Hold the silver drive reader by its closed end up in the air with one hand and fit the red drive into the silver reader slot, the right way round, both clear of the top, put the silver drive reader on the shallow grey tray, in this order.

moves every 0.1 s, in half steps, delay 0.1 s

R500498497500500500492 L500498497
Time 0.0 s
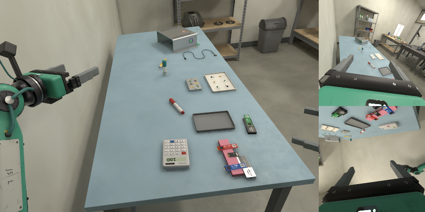C536 R589614371424512564438519424110e595669276 L439566385543515589590492457110e424623271

R497500503497500497500
R491506511492498493492
R483512520489494488500
R478518529484494481493
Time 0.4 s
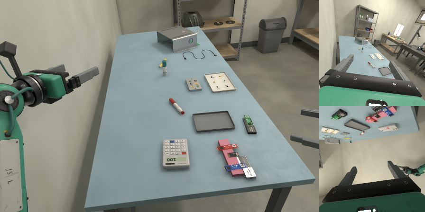C536 R588615373424517563440518422095e597669277 L439566385543515589590492457110e424623271

R471522536480492477500
R467524538477490475493
R466524537477490472500e563482570
R464524535478490470492
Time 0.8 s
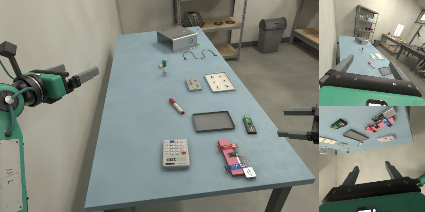C536 R581620381425539554448516416081e608667286 L439566385543515589590492457110e424623271

R464524532479490469500
R464526532479488469493
R464524530481488470500
R462524528482488469492e571448580
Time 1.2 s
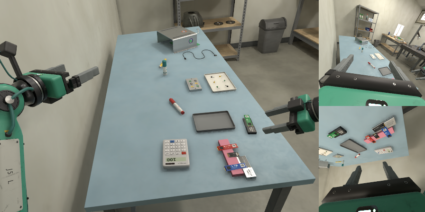C536 R572627389434565538460513409066e623660307 L439566385543515589590492457110e424623271

R462524525483488467500e577436582
R465526522483488467493e555440587
R462524520485488469500
R460524519486486467492
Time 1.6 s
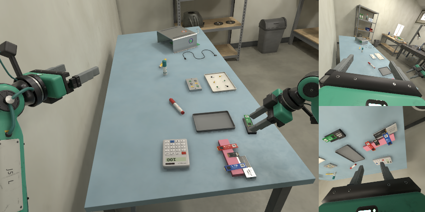C536 R564633395450583524471510405051e634648325 L439566385543515589590492458110e424623271

R460524519488486468500e522432591
R462526517489486467493e528416593
R463528513489486467500e510422593
R464528511489486467500
